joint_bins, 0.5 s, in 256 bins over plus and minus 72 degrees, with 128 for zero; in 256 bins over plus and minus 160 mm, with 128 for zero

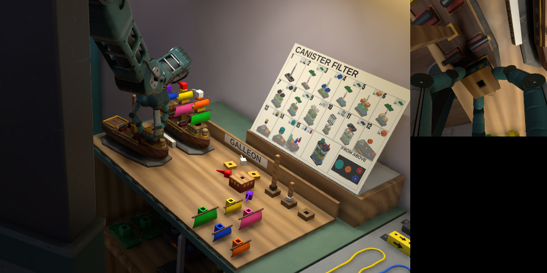R joints -4 31 55 39 -92 80, 529 97 911, 1 0 -100, 22 -98 0, 48, tips 0 -32 152, 28 16 152, -28 16 152. Torso joints 835. Base. Camera -794 -590 1705, 82 32 -48, 39 -92 6

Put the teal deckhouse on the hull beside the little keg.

129 131 115 129 135 122 58 128 128 128 128 128 128 128 128 128 128 128 128 128
